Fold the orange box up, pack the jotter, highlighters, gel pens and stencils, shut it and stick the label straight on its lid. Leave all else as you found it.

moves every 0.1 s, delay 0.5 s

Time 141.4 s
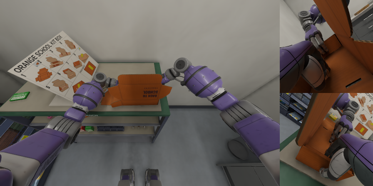C552 R527617345498600500400498501022t515529623i521566624m504567624r488566621e588575285 L494623346551586502414551499000t522456581i517449625m506456575r490460566e433590278 E500552

R502505499t501516495i499490497m500495498
Rt501518495i500489497m500494498
Rt502519494
Ri500488496m501494498r501496499 Li500498500
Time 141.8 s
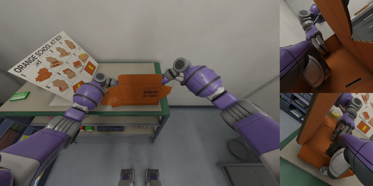C552 R528618345500600501400500501017t515532623i521564624m504565624r488564621e588574285 L494623346551586502414551499000t522456581i517449625m506456575r490460566e433590278 E500552

Rt502521493i500487496m501492498
Rt502522492i499486496
R501504500
Rt502524490i499487495m500492497r500496499
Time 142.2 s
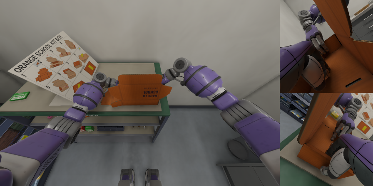C552 R529618345500600501400500501016t515533623i521563624m504564624r487564621e589574285 L494623346551586502414551499000t522456581i517449625m506456575r490460566e433590278 E500552

Rt503524490i500487495
R500503499t503525490i500487495m500493497
Rt503524490i500488496m500494498r500499500
Rt503524489i499487495m500493497
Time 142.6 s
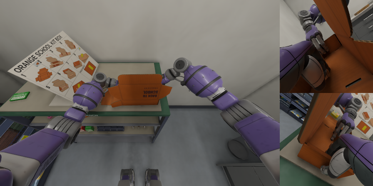C552 R529618345500600501400500501011t515535623i520560624m504561624r488562620e589574285 L494623346551586502414551498000t522456581i517449625m506456575r490460566e433590278 E500552

Rt503526488i499486494m500492497r500499500
Rt503528487i499485494m501492497r500498500
Rm501492497
Rt503525489i499487495m501493497 Li499497500
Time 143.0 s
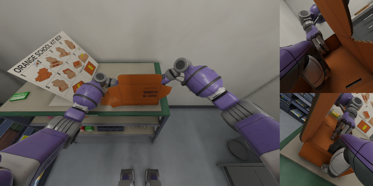C552 R529618345501600501400501501004t515538622i521557623m504558623r488559620e589574284 L494623346551586502414551499000t522456581i517450625m506456575r490460566e433590278 E500552

R499503498t501511496i499495498m500497499r500499500
R500503496t500499500i500501500m499500500r500501500
R500503496t500499500m499501500r500502500
R500502497t501499500i501502500m499502500r500503500
R500498499t501499500i500502500m500503500r500503500
R500493499t501496500i500505500m500505500r500505500
R500484500t501490501i500509501m500508501r500507501
R501475501t501490501m500507501
